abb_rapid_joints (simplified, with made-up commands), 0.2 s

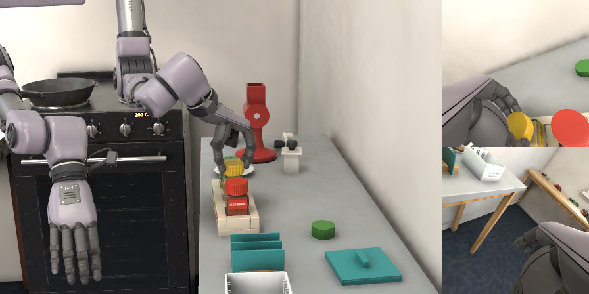R joints 33 -19 45 152 44 -161, 621 41 861, 0 0 -100, 100 0 0, 96, tips 15 -12 123, 26 105 124, 5 106 125, -16 106 122, -40 102 103. L joints 19 -3 79 -39 -107 98, 472 357 950, 0 0 -100, 28 -96 0, 38, tips 15 -20 124, 23 -73 125, 5 -74 125, -12 -42 56, -28 -39 51. Torso joints 663. Base. Camera 1597 6 1352, -92 26 -30, 28 96 -2
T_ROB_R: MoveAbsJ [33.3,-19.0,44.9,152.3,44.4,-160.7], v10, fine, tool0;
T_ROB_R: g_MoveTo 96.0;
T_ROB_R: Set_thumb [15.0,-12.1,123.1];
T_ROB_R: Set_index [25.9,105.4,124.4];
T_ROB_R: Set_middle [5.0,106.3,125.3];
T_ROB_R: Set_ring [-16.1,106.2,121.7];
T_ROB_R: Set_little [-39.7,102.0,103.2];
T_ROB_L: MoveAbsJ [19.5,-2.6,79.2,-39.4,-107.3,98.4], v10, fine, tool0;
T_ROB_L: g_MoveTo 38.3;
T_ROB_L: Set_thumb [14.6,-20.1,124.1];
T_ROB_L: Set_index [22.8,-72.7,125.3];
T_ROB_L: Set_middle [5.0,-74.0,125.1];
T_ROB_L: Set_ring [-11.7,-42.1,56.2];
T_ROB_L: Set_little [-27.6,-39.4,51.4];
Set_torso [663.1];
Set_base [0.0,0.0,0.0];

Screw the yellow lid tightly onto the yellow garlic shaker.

T_ROB_L: MoveAbsJ [19.3,-2.6,78.4,-39.2,-106.5,99.1], v30, fine, tool0;
T_ROB_L: g_MoveTo 23.3;
T_ROB_L: Set_thumb [15.4,-31.2,122.1];
T_ROB_L: Set_index [22.8,-67.1,124.4];
T_ROB_L: Set_middle [5.0,-68.0,123.8];
T_ROB_L: Set_ring [-11.5,-41.8,57.0];
T_ROB_L: Set_little [-27.3,-39.1,52.0];
